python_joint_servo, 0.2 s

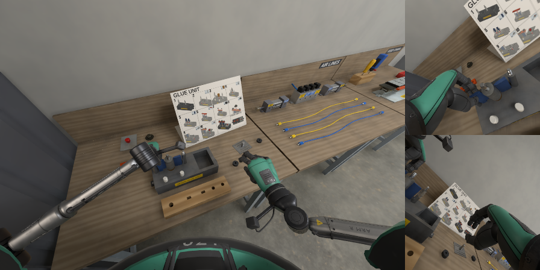R joints 20 74 -79 131 -66 -54 109, 365 -168 184, 70 11 -71, 65 31 69, 19, tips 15 30 124, 24 64 125, 6 64 125, -10 40 66, -22 39 59. L joints 17 40 -45 120 2 -87 72, 420 167 140, 4 1 -100, -93 -36 -4, 3, tips 15 -36 124, 23 -54 126, 6 -55 126, -10 -43 56, -22 -42 51. Torso joints 419. Base. Head -2 47. Camera 82 -2 658, 68 -2 -74, -3 -100 0
right.servo_j([0.343, 1.288, -1.385, 2.286, -1.147, -0.946, 1.899])
right.gripper.move(0.019)
right.move_thumb(0.015, 0.030, 0.124)
right.move_index(0.024, 0.064, 0.125)
right.move_middle(0.006, 0.064, 0.125)
right.move_ring(-0.010, 0.040, 0.066)
right.move_little(-0.022, 0.039, 0.059)
left.servo_j([0.290, 0.702, -0.791, 2.092, 0.044, -1.513, 1.263])
left.gripper.move(0.003)
left.move_thumb(0.015, -0.036, 0.124)
left.move_index(0.023, -0.054, 0.126)
left.move_middle(0.006, -0.055, 0.126)
left.move_ring(-0.010, -0.043, 0.056)
left.move_little(-0.022, -0.042, 0.051)
torso.move(0.419)
base.move(0.000, 0.000, 0.000)
head.move(-0.032, 0.822)

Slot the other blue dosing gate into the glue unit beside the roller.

right.gripper.move(0.020)
right.move_little(-0.021, 0.039, 0.059)
left.servo_j([0.284, 0.698, -0.795, 2.080, 0.036, -1.500, 1.267])
left.gripper.move(0.000)
left.move_thumb(0.016, -0.051, 0.119)
left.move_index(0.022, -0.047, 0.123)
left.move_middle(0.005, -0.049, 0.123)
left.move_ring(-0.011, -0.043, 0.056)
